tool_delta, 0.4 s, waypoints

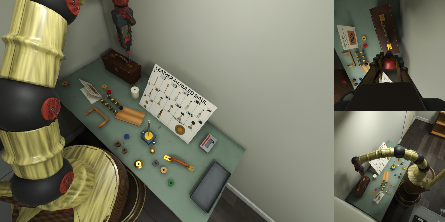R -163 580 758, 1 100 2, 71 -2 71, 31. Base. Camera 886, 10 87 49, 99 -12 0

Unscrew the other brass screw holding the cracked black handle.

R502500500500500606491
